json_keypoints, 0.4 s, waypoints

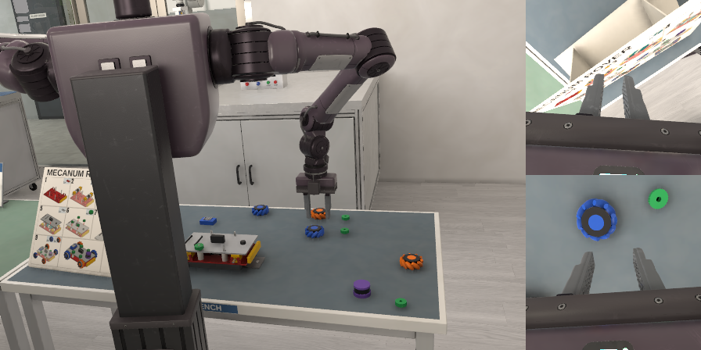R 385 -349 884, -1 0 -100, -24 -97 0, 46. L 373 272 1132, 0 0 -100, -84 -54 0, 22. Base. Camera -987 -320 1482, 94 8 -32, 6 -99 -9
{"right": {"points": [385.6, -349.2, 1004.2, 392.8, -317.0, 884.2, 376.8, -381.0, 884.2]}, "left": {"points": [373.0, 272.1, 1252.5, 355.6, 260.9, 1132.4, 390.9, 283.5, 1132.5]}, "base": [0.0, 0.0, 0.000]}

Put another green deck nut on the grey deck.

{"right": {"points": [417.4, -425.1, 975.4, 409.5, -392.4, 855.6, 423.8, -456.8, 855.2]}, "left": {"points": [372.9, 271.5, 1252.6, 355.4, 260.3, 1132.6, 390.7, 283.0, 1132.6]}}
